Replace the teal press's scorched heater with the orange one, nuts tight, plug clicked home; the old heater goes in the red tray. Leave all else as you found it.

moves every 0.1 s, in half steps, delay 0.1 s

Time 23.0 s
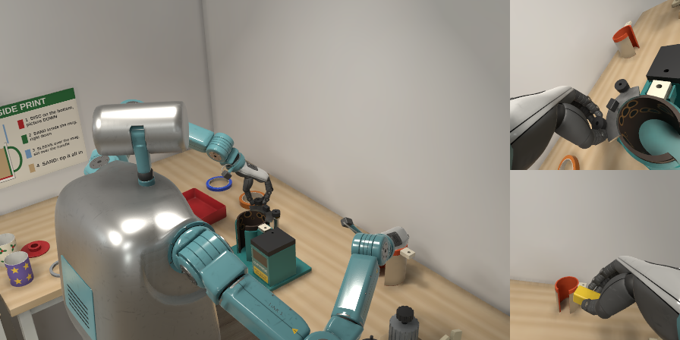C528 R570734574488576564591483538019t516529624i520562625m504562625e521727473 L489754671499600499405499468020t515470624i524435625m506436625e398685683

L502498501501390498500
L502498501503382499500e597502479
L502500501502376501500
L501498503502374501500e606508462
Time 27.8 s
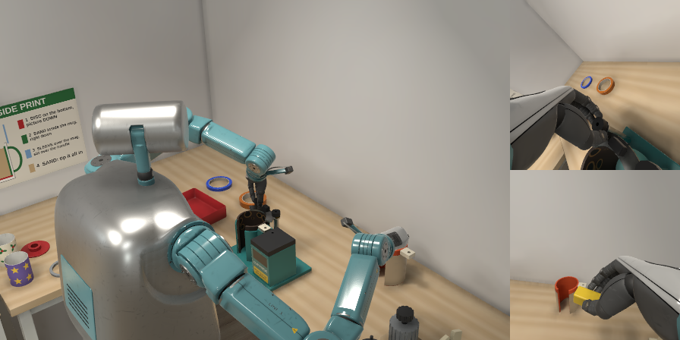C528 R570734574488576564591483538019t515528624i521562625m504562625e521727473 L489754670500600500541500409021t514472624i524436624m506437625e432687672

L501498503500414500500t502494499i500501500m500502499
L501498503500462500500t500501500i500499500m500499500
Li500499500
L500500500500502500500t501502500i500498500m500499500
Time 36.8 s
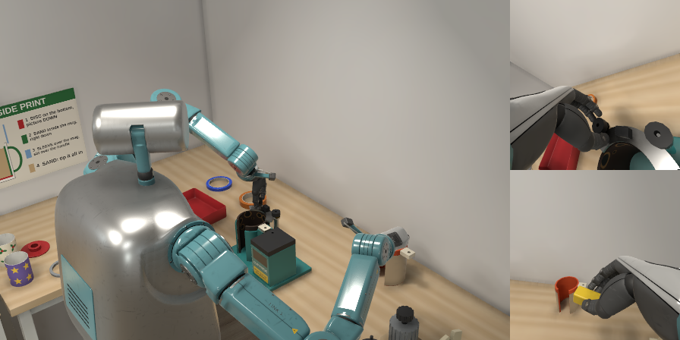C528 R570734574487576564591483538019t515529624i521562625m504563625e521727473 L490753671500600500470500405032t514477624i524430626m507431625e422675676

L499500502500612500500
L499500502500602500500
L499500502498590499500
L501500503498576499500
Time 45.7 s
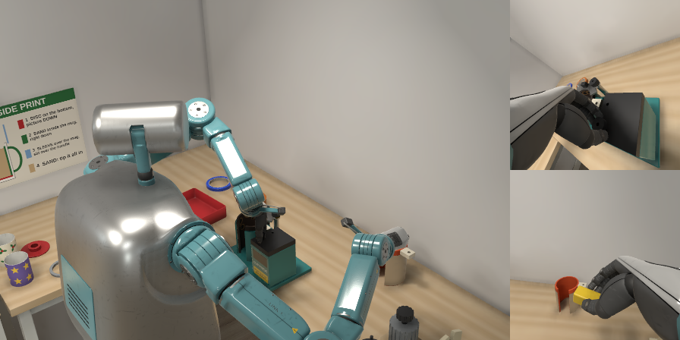C528 R570734574487576564591483538019t516529624i521563625m504563625e521727473 L491755624500600500494500400020t515472624i524437625m506437625e452674650

L500500500500502500500t500499500i500501500m500501500
Lt500501500i499499500m500499500
Lt500502500i499499500m500499500
Lt500502500i500498500m500498500
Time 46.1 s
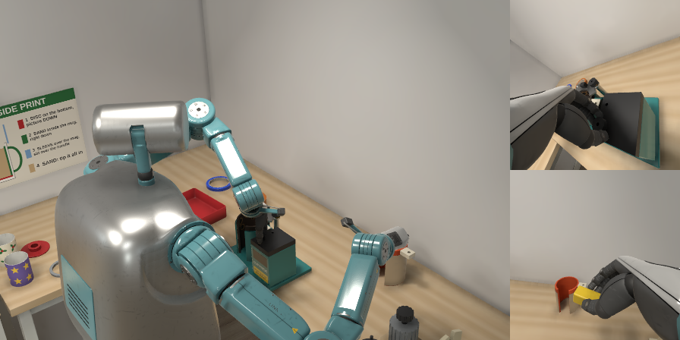C528 R570734574488576564591483538019t516529624i521563625m504563625e521727473 L491755624500600500492500400022t515473625i524436626m506436626e452674651

Lt500502500i500498500m500497500
Lt500503500i500496500m500495500
Rt500516495 Lt501502500
hold
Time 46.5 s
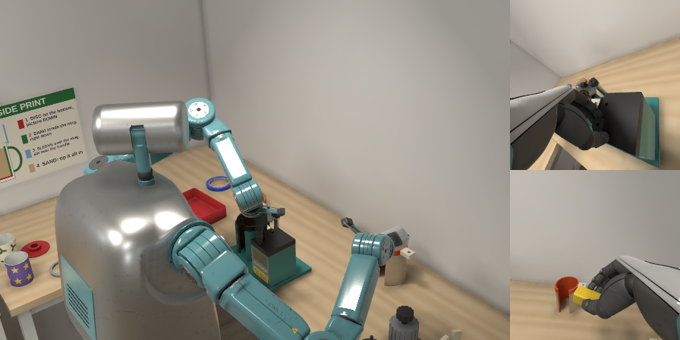C528 R570734574488576564591483538019t516529624i521563625m504563625e521727473 L491755624500600500492500400028t514476625i524433626m506433626e452674651

L500494500t500501500i500497500m500498500
L499472502t500504500i500495500m500495500
L502456505500508500500
L505460513500530500500
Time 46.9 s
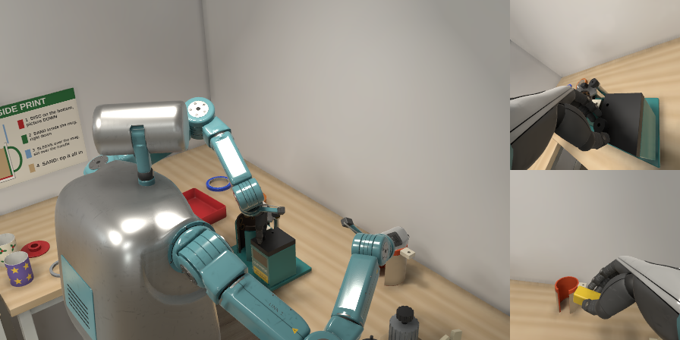C528 R570734574487576564591483538019t515529624i521563625m504563625e521727473 L491753624500600500493500400034t515478625i524428626m506429626e452673651

L508474521500554500500
L511486529500574500500e447478547
L512496532500588500500e430480559
L512498532500594500500e419490565
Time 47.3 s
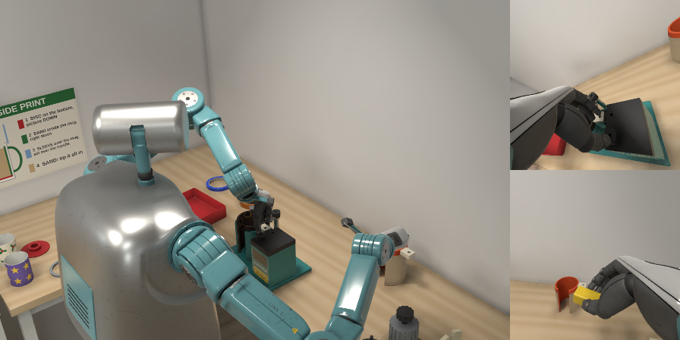C528 R570734574487576564591483538019t515529624i521563625m504563625e521727473 L493747628500600500459500409040t515480625i524426626m506426626e444667658

L513500534500596500500e412504566
L515502535500596500500e410508561
L513502534500594500500e417510549
L512502533498592499500e431502533
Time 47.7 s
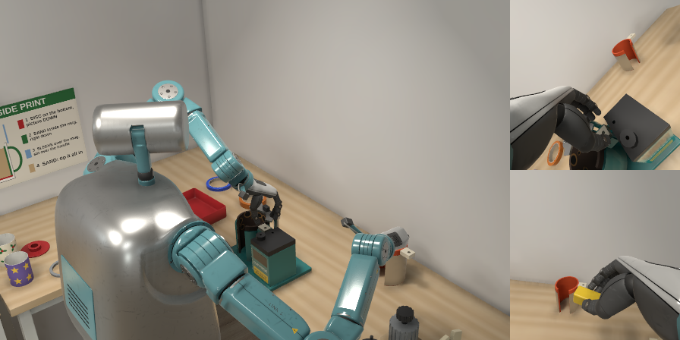C528 R570734574487576564591483538019t515529624i521563625m504563625e521727473 L496747635499600500411499455040t515480625i524426626m506426626e427667670

L510502531497588501500e458484510
L512500527498572499500e482474496
L514496524499558497500e490496502
L512498518501550498500e487538520
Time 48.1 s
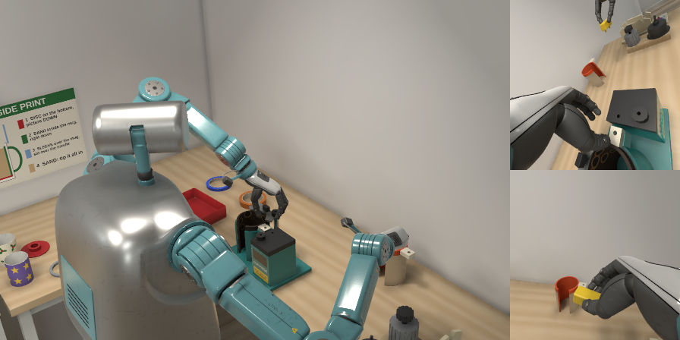C528 R570734574487576564591483538019t515529624i521563625m504563625e521727473 L498748641499600499401499514040t515480625i524426626m506426626e417665674

L510500517501552498500e486582533
L508502521500562500500e490610533
L508502526500570500500e502606521
L508500526500570500500
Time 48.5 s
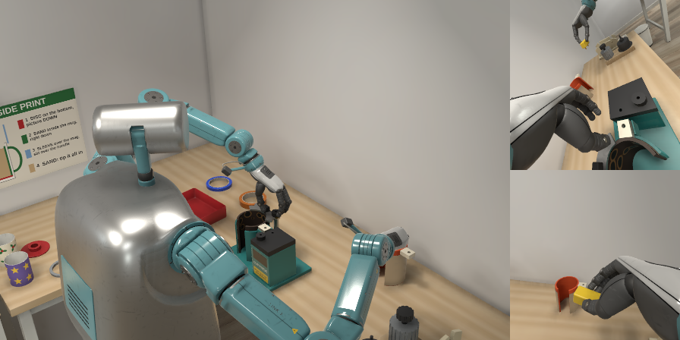C528 R570734574487576564591483538019t515529624i521563625m504563625e521727473 L500747645499600500413499550040t515480625i524426626m506426626e415679679

L508500521501566498500
L509502519501558498500
L508500517501548498500
L505500513500536500500
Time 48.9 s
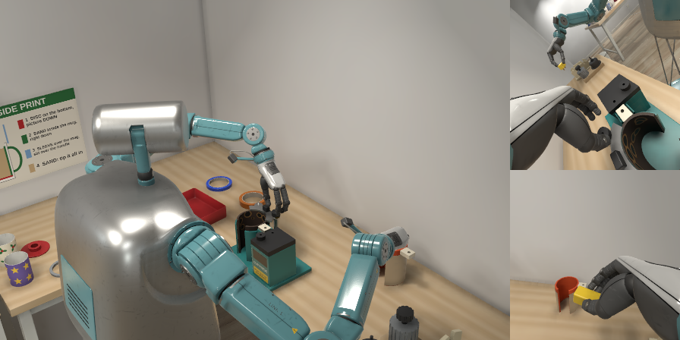C528 R570734574488576564591483538019t515529624i521563625m504563625e521727473 L502747650500600500445500583040t515480625i524426626m506426626e421691678

L503500508500526500500
L502500505500516500500
L503500503502510501500
L501500503
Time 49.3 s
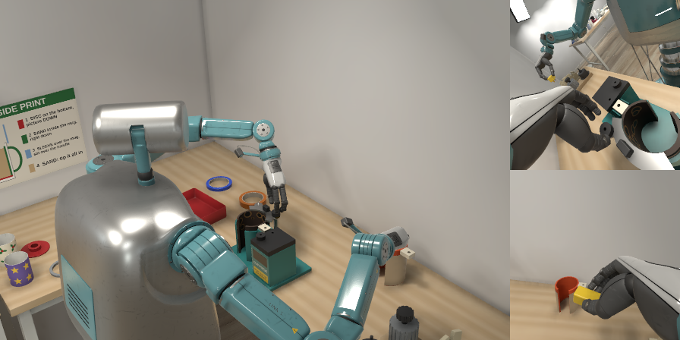C528 R570734574488576564591483538019t515529624i521563625m504563625e521727473 L503747652500600499463501593040t515480625i524426626m506426626e427694676

hold
hold
hold
hold
L501518498t500493500i500506500m500505500
